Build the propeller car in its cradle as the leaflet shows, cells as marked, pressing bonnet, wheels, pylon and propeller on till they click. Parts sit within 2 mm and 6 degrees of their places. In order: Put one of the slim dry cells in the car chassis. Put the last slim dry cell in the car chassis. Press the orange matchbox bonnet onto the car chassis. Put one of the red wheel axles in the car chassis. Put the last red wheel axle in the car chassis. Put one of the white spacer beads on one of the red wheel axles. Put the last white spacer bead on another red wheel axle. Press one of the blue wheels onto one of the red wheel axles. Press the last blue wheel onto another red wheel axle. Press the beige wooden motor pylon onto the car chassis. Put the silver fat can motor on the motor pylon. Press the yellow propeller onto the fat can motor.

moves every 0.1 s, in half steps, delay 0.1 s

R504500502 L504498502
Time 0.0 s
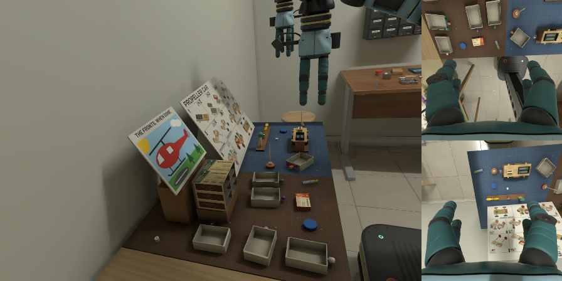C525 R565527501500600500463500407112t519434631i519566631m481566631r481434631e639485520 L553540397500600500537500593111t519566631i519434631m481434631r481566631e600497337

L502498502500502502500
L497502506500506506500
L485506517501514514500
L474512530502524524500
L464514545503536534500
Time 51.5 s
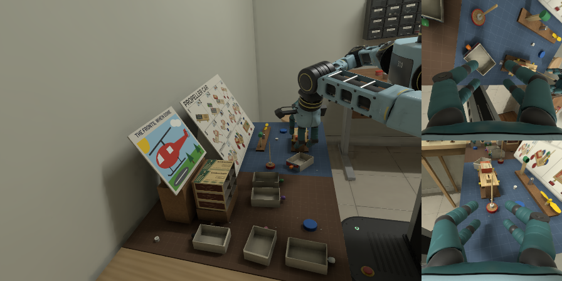C525 R586597504457542420412499548042t519471631i519529631m481529631r481471631e679556576 L557585429496591541502459591042t519528631i519471631m481471631r481529631e595547340

R470516445e444520498
R476518453
R481520463
R489520474
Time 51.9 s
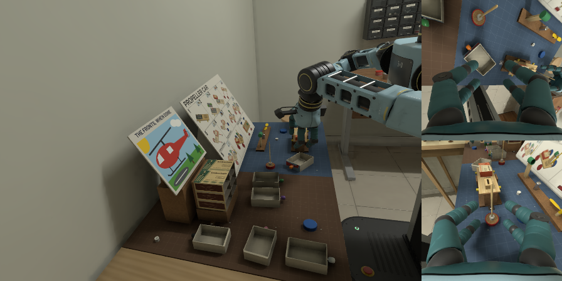C525 R581600495457542420412500547042t519471631i519529631m481529631r481471631e670559575 L557585429497591541502459591042t519528631i519471631m481471631r481529631e595547340

R493520482
R498516490
R500512496
hold
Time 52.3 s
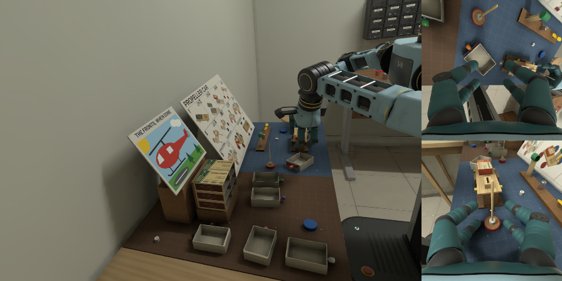C525 R579604492457542420412500548042t519471631i519529631m481529631r481471631e667561575 L557585429497591541502459591042t519528631i519471631m481471631r481529631e595547340

hold
hold
Rt500505500i500494500m500496500r500505500
hold
R502502500500500500500t500505500i500494500m500496500
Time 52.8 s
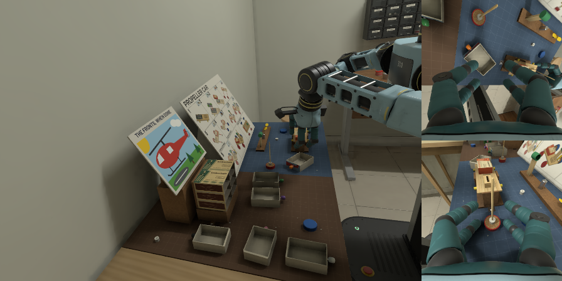C525 R579604492457542420412500548040t519472631i519528631m481528631r481471631e666562575 L557585429497591541502459591042t519528631i519471631m481471631r481529631e595547340

R500502500t500505500i500495500m500496500r500505500
Rt500504500m500496500r500505500
Rt500503500m500496500r500505500
Rm500496500r500506500
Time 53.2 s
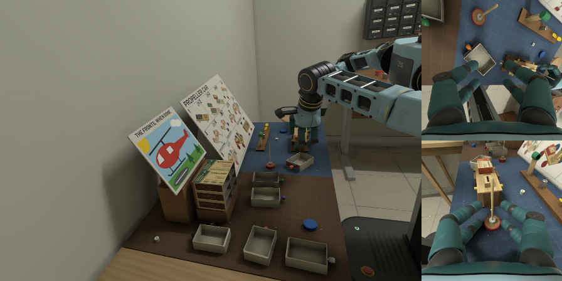C525 R579604492457542420412500548027t519478631i519521631m481524631r481474631e666562575 L557585429496591541502459591042t519528631i519471631m481471631r481529631e595547340

Rt500502500i500496499m500498500r500504499
Rt500505498i500492497m500493498r500509497
Rt500499500i500500499m500499500r500506499
Rt500498501i500502501r500506500
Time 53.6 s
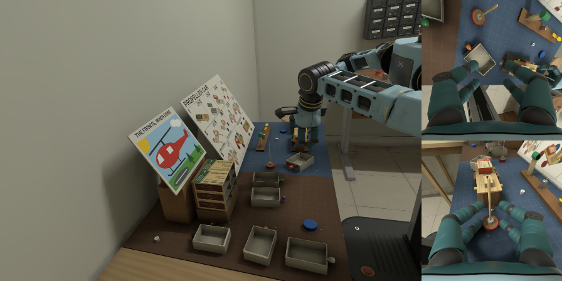C525 R579604492457542420412500548020t519482631i519518630m481521631r481476631e666562575 L557585429497591541502459591042t519528631i519471631m481471631r481529631e595547340

hold
Ri500502501m500499501r500506500
hold
R500496498502502500500m500498500r500506499
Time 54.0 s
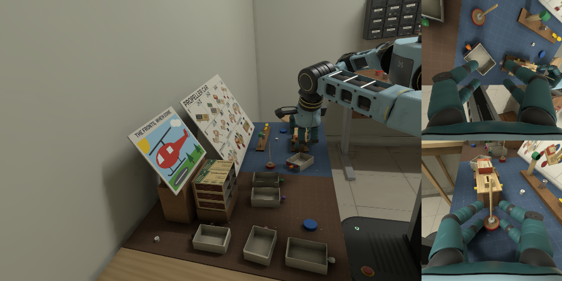C525 R579604492457542420412500548024t519480632i519520631m481521631r481478632e666562575 L557585429496591541502459591042t519528631i519471631m481471631r481529631e595547340

R502464494508508496500
R506428486518516489500m500497500r500507499
R511408476525526481500m500496499r500506498
R515406467531534477500
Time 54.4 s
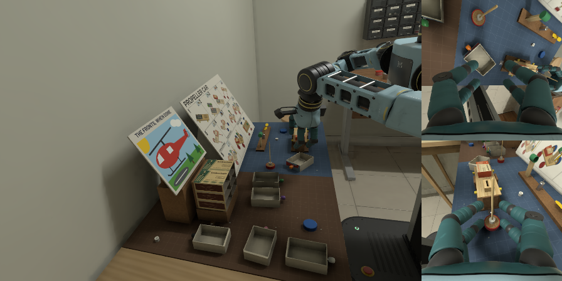C525 R579600491455546424414500551024t519480632i519520631m481522632r481479632e666558575 L557585429497591541502459591042t519528631i519471631m481471631r481529631e595547340

R515412463535540473500m500495498e442428494 Le498502500
R514420453539550465500m500494498e399416475
R518424433544562452500e342394441 Le498498500
R523436413548572442500m500493498e304376393
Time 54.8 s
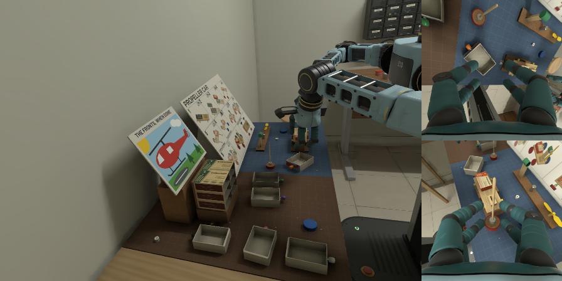C525 R582585486451567444426502567024t519480632i519520631m481523632r481480631e658546575 L557585429497591541502459591042t519528631i519471631m481471631r481529631e595547340

R529454397548576432500m500493498e299374345
R536476389541578425500m500493498e324396314
R540498385533578419500m500492498
R538522389523576415500
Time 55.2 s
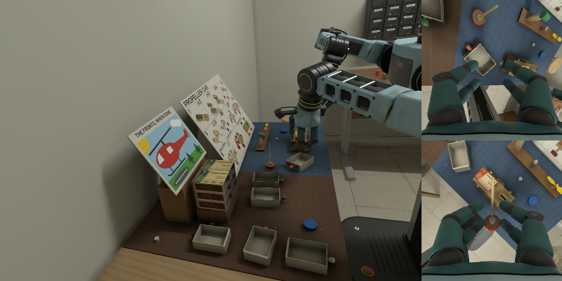C525 R586578471467593483460502592024t519480632i519520631m481522631r481480631e627526554 L557585429497591541502459591042t519528631i519471631m481471631r481529631e595547340

R535552399513576414500m500492498
R527582415501572416500m500492498r500506498
R522612437493568420500m500492498
R511614460490558436500m500492498 L502498502
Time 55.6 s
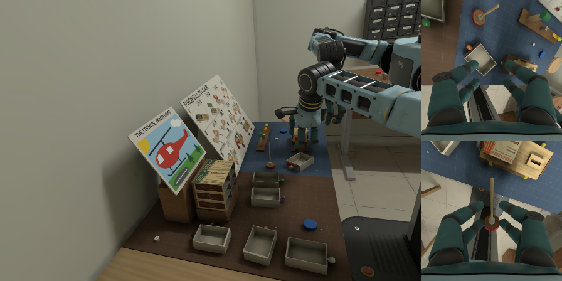C525 R592585454512599499504500600024t519480632i519520631m481521631r481479631e611528527 L557585429497591541502459591042t519528631i519471631m481471631r481529631e595547340

R497592482491540458500r500507498
R490558496493522478500m500492498
R492530502
Rr500508498
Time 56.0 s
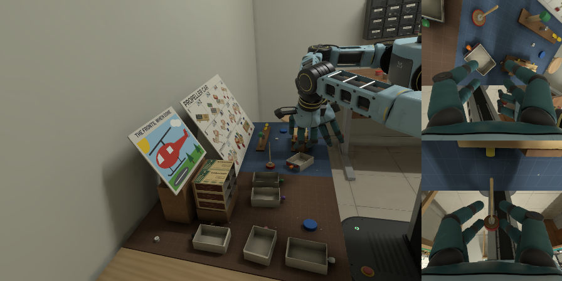C525 R593601449540591488531499595024t519480632i519520631m481521631r481479631e607542523 L557585429497591541502459591042t519528631i519471631m481471631r481529631e595547340

R500504502498500502500
Rm500491498
Rm500491497
Rr500509497
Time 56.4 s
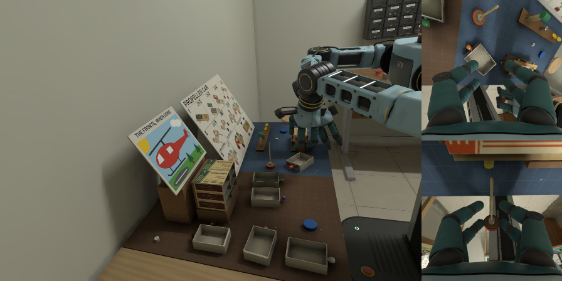C525 R592602449541591487532499595024t519480632i519520631m481521631r481479631e607543523 L557585429497591541502459591042t519528631i519471631m481471631r481529631e595547340

R498498502
R492498502
R492498502
Rr500510497
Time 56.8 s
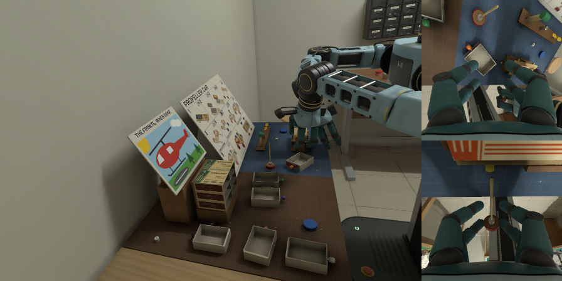C525 R591602449540591487531500595024t519480632i519520631m481521631r481479631e606543523 L557585429497591541502459591042t519528631i519471631m481471631r481529631e595547340

hold
hold
R500498502
R496498502m500490497
R494498502
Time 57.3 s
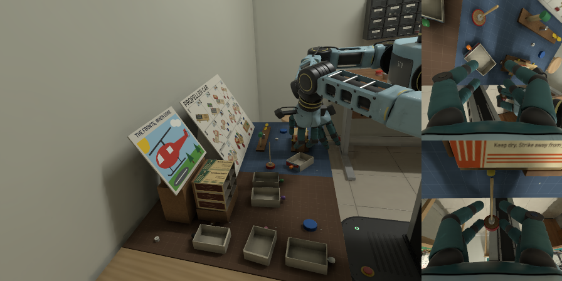C525 R591602449540591487532500595024t519480632i519520631m481521631r481479631e606543523 L557585429497591541502459591042t519528631i519471631m481471631r481529631e595547340

R492498504r500511497
hold
hold
hold
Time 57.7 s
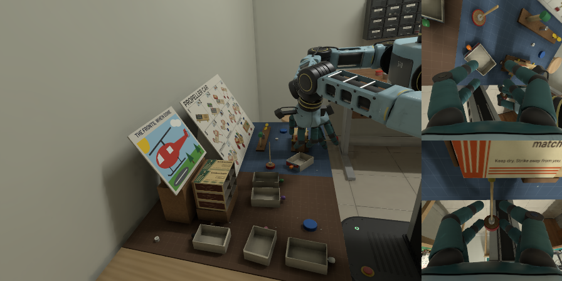C525 R589602450540591487531500595024t519480632i519520631m481521631r481479631e606543522 L557585429497591541502459591042t519528631i519471631m481471631r481529631e595547340

Rr500511497
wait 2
R494500504m500489497r500512497
R486500506
R478500509
R476500509
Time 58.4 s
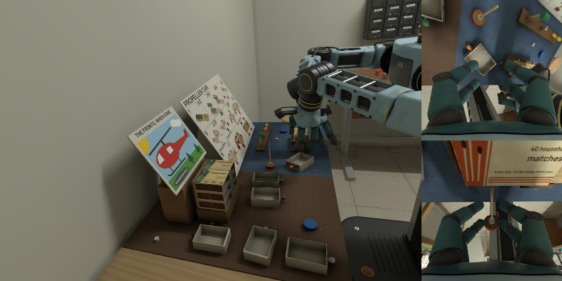C525 R588602450540591487532500595024t519480632i519520631m481521631r481479631e606543522 L557585429497591541502459591042t519528631i519471631m481471631r481529631e595547340

R476500509
R478500509
R486500506
Rm500488496
